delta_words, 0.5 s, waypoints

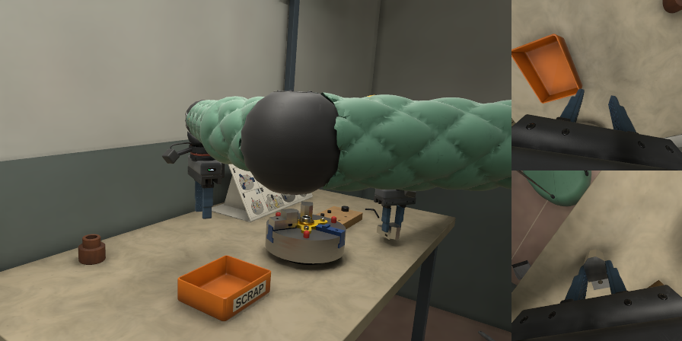R 416 401 1177, 0 100 0, -94 0 -34, 32. L -108 299 942, 0 100 0, -41 0 91, 46. Base. Camera 451, 1 21 98, 100 -5 0

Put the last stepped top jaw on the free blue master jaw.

R left 1 up 37 near 1 ccw 1 close 32 L right 0 tipaway 0 B500500500
